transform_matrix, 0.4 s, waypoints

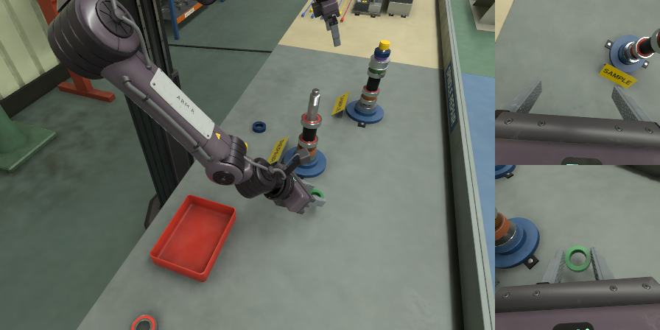R 541 -178 869, 46 62 -64, 80 -60 -1, 40. L 380 363 1021, 30 17 -94, 50 -87 0, 110. Base. Camera 648 -691 1477, -35 61 -71, 88 48 -1
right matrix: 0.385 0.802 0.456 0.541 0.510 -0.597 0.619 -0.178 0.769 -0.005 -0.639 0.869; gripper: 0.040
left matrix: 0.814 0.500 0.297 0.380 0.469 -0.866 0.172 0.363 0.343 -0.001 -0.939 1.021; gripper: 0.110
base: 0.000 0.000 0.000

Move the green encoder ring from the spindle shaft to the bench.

right matrix: 0.390 0.796 0.462 0.543 0.514 -0.605 0.608 -0.183 0.764 0.000 -0.645 0.839; gripper: 0.061
left matrix: 0.816 0.500 0.292 0.379 0.469 -0.866 0.172 0.363 0.339 -0.004 -0.941 1.021
base: 0.001 0.000 0.001
